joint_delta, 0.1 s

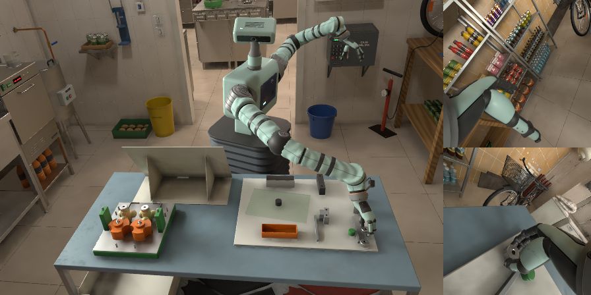R joints 69 48 -75 45 -144 67 -124, 654 -435 23, 0 0 -100, 66 -75 0, 24, tips 13 20 104, 20 57 105, 5 56 105. L joints -30 92 62 111 123 -95 46, 360 472 329, 0 0 -100, -100 0 0, 81, tips 13 10 103, 18 -89 104, 3 -89 105. Torso joints 300. Base. Camera 748 -1472 1003, -46 71 -53, 86 50 -9

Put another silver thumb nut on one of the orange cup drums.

R500501500502500501501485t501506499i500497499m500498499 Lt500500500 B500500500
